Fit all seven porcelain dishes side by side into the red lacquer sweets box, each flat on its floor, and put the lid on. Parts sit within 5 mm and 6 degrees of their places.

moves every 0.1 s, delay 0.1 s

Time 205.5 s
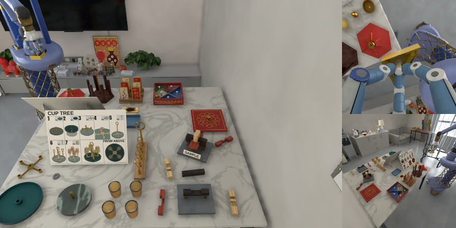C540 R279667615500600500445500583008t500486646i511506645m492505646e226576669

Rt499508496 B506558421
Rt499508496 B506558421
Rt499508496i489493493 B506555425
Rt499508496 B505553427
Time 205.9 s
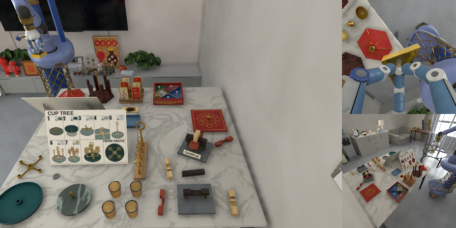C540 R279667618499600500462500593008t500486646i511506645m492505646e236576680

Rt499508496 B505551430
Rt499508496 B504550433
Rt499508496 B504547436
Rt499508496 B503543441
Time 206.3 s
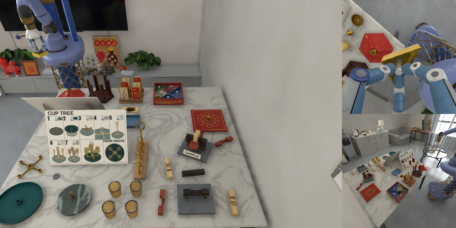C540 R280667621499600500482500598008t500486646i511507645m492505646e250576691

Rt499508496 B503540445
Rt499508496i489492493 B503537450
Rt499508496 B503533455
Rt499508496 B502529461
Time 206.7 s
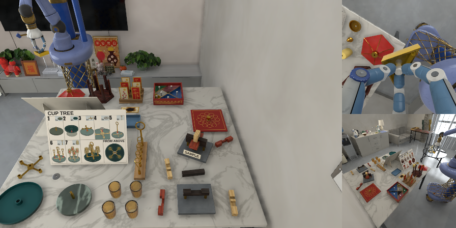C540 R281667624499600500499500600008t500486646i511507645m492505646e265576698

Rt499508496 B501525466
Rt499508496m509497496 B501521472
Rt499508496 B501516478
Rt499508496 B501512483
